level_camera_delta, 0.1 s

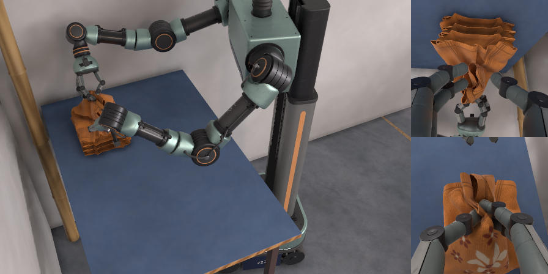R -405 1027 1319, 28 75 -60, -91 0 -42, 0, tips 0 -5 143, 12 7 149, -12 16 144. L -345 1039 1168, -31 71 63, -90 0 -44, 29, tips 0 24 145, 12 -23 147, -12 -23 147. Base. Camera 1201, 0 68 73, 100 0 0

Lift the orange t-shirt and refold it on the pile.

R500502498t500524485i500469483m500489495 L500489514497501499501t500500500i500499500m500500500 B500500500
